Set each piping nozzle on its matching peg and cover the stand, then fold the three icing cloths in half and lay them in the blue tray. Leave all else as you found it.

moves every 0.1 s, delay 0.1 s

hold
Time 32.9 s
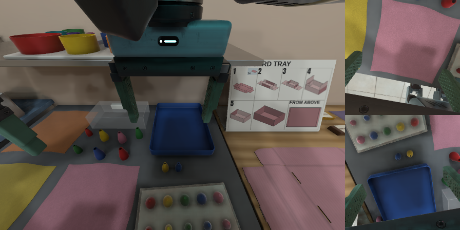C540 R499534287501600500400501501110e573498282 L428544277500600499600500500110e368499231 E500541

E500504
E500512
E500516
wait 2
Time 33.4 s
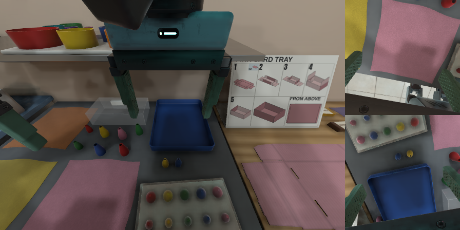C543 R499533287501600500400501501110e573497283 L428543277500600499600500500110e368499231 E500543

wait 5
E501500
E505501
E508501
hold
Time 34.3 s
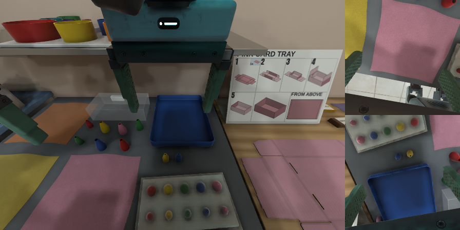C544 R500533288501600500400501502110e574496282 L429542278500600499600500499110e368498233 E501544

hold
hold
hold
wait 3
R503503501500503500460
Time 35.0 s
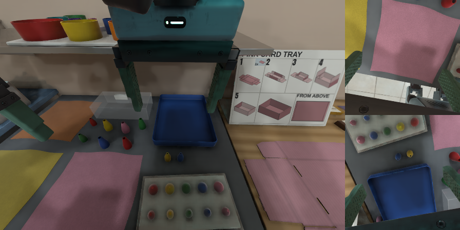C544 R501533288501600500400501504110e575496281 L430542279500600499600500497110e368498235 E502544

R506506502500506500460
R509510503500509500460
R511512503500512500469
R513514504500514500500
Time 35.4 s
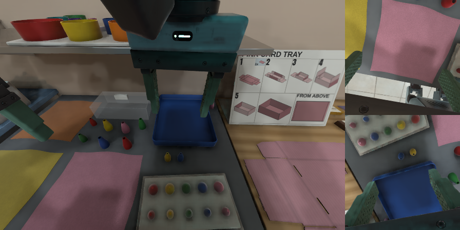C544 R504537289501600500401501517059e579498281 L430542279500600499600500497110e368498235 E502544

R514515504500515500500
R514516504500515500500
R514516504500515500500
R514515504500515500500e516502496
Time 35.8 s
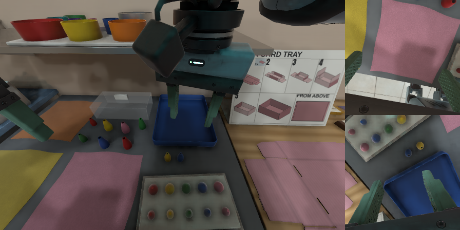C544 R511544290501600500408501539056e586500280 L430542279500600499600500497110e368498235 E502544

R514515505500515500500e515501495
R514515505500515500500
R514515504500515500500
R514515504500515500500
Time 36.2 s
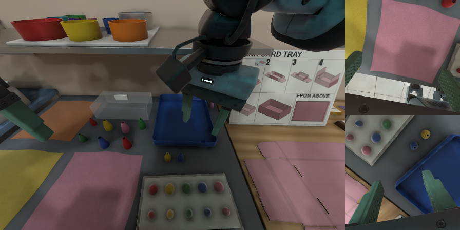C544 R517550292500600500420501560056e592501279 L430542279500600499600500497110e368498235 E502544

R515516504500515500500
R514516504500515500500
R514515504500515500500
R514515504500515500500
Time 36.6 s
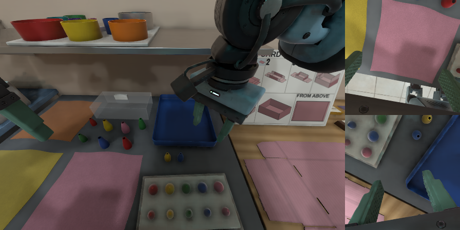C544 R523557294500600500436501577056e598504278 L430542279500600499600500497110e368498235 E502544

R514515504500515500500e513504495
R514515505500515500500e511503495
R514515505500515500500e512504495
R514515504500515500500
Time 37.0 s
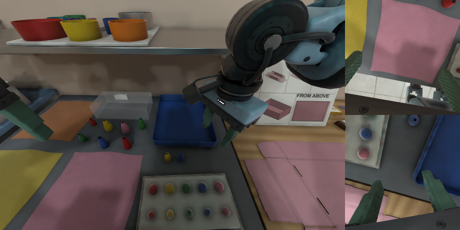C544 R529564296500600499455501589056e603506276 L430542279500600499600500497110e368498235 E502544

R514515504500514500500
R514515504500515500500
R515516504500515500500
R514516504501515500500
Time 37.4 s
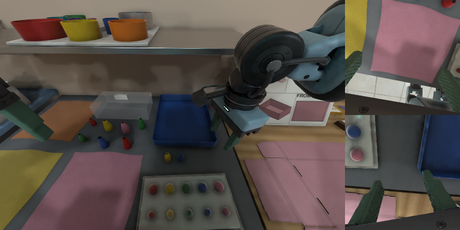C544 R536571298500600499477501597056e609510274 L430542279500600499600500497110e368498235 E502544

R514515504501515500500
R512513504500513500500
R511512504500511500500
R508509503500508500500e506501496
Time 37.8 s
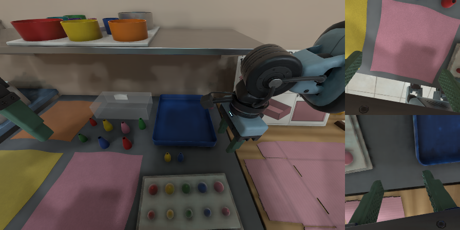C544 R541577299500600500497500600056e613513272 L430542279500600499600500497110e368498235 E502544

R506506501500506500500
hold
hold
R500500501
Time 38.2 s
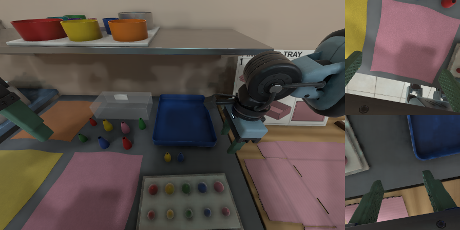C544 R543579300500600500503500600056e614513271 L430542279500600499600500497110e368498235 E502544

hold
hold
hold
Re501506502
Re504518505
